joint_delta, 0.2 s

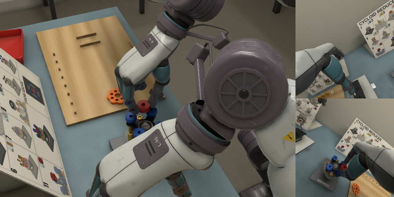R joints 131 36 -84 130 61 -94 88, 624 8 952, 2 -1 -100, 100 6 2, 9, tips 22 35 153, 24 73 155, 9 56 79. L joints 111 57 -48 115 65 -97 47, 735 277 1046, 0 0 -100, -100 0 0, 119, tips 22 14 152, 30 -130 154, 6 -130 154. Torso joints 288. Camera 824 528 1538, -27 -65 -72, -93 37 1

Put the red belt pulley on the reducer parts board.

R495602511549515567398491t502519495i503482494m500500500 L499500499500499500500500 T501
